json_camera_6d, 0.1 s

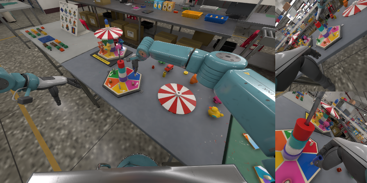R -18 -155 624, -7 62 78, -27 -77 58, 12, tips 15 30 125, 21 58 127, 4 56 125. L -342 14 461, 0 61 79, -47 70 -53, 96, tips 15 12 123, 21 -106 124, 4 -106 125. Base. Camera 484, 0 -61 -79
{"right": {"position": [-0.018, -0.155, 0.624], "rotation": [-0.961, 0.166, -0.221, -0.266, -0.769, 0.581], "gripper": 0.012, "thumb": [0.015, 0.030, 0.125], "index": [0.021, 0.058, 0.127], "middle": [0.004, 0.056, 0.125]}, "left": {"position": [-0.342, 0.014, 0.461], "rotation": [0.884, 0.370, -0.287, -0.468, 0.703, -0.535], "gripper": 0.096, "thumb": [0.015, 0.012, 0.123], "index": [0.021, -0.106, 0.124], "middle": [0.004, -0.106, 0.125]}, "base": [0.000, 0.000, 0.000]}

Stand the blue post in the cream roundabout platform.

{"right": {"position": [-0.018, -0.144, 0.638], "rotation": [-0.961, 0.167, -0.221, -0.267, -0.769, 0.581], "gripper": 0.000, "thumb": [0.017, 0.043, 0.122], "index": [0.020, 0.047, 0.123], "middle": [0.004, 0.053, 0.124]}, "left": {"position": [-0.342, 0.014, 0.461], "rotation": [0.884, 0.370, -0.287, -0.468, 0.703, -0.535], "gripper": 0.096, "thumb": [0.015, 0.012, 0.123], "index": [0.021, -0.106, 0.124], "middle": [0.004, -0.106, 0.125]}, "base": [0.000, 0.000, 0.000]}
